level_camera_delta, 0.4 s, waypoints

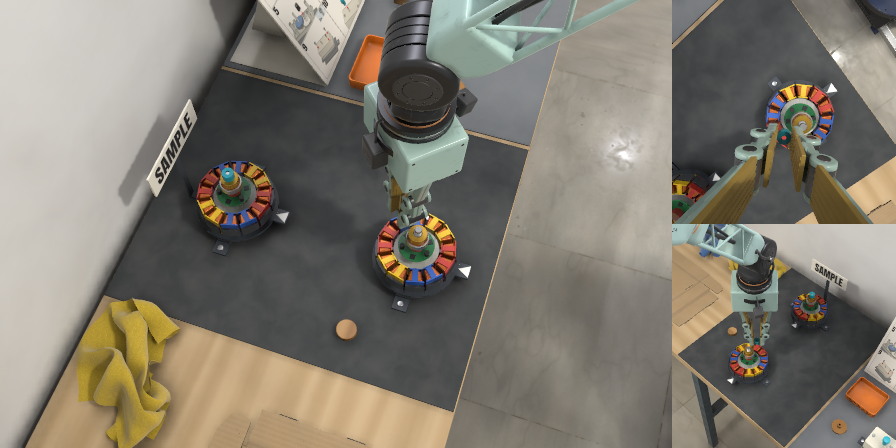R 52 976 518, -2 100 1, 40 2 -91, 17. Camera 1131, -4 89 45, 100 5 0

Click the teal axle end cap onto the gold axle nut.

R520501482499498497491
